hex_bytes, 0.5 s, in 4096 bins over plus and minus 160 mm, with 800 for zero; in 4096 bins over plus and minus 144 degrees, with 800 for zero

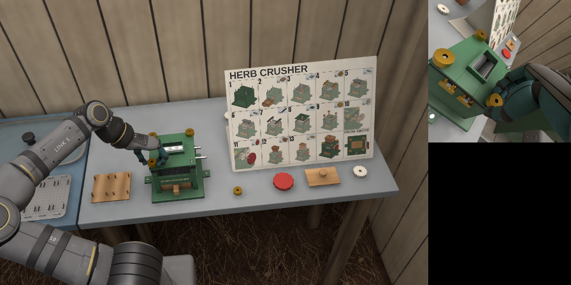R -204 813 664, 0 100 0, 100 0 6, 23, tips 12 20 105, 19 55 105, 4 56 104. Base. Camera 956, -4 75 66, 100 5 0

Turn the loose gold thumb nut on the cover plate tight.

7F87F17F78008024D29BF8007FC8007F482480080080D80D800800800
